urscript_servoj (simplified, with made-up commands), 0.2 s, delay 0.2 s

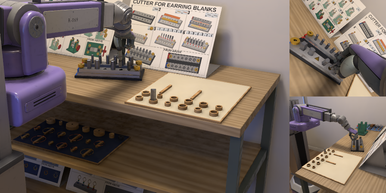R joints 3 83 53 21 -50 -34, 678 30 91, 1 2 -100, 92 38 2, 7, tips 14 36 122, 23 61 122, 6 56 123, -8 29 67, -17 31 59. Torso joints 702. Base. Camera -864 -854 626, 83 42 -37, 45 -89 1
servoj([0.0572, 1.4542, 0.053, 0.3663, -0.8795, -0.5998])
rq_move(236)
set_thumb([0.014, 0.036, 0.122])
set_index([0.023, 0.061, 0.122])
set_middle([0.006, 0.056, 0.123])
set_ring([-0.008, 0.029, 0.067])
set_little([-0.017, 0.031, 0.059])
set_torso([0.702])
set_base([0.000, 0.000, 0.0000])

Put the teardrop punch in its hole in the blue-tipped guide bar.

servoj([0.0597, 1.4464, 0.053, 0.3726, -0.8710, -0.6074])
rq_move(255)
set_thumb([0.015, 0.041, 0.120])
set_index([0.023, 0.058, 0.122])
set_middle([0.006, 0.053, 0.121])
set_ring([-0.008, 0.029, 0.065])
set_little([-0.016, 0.031, 0.061])
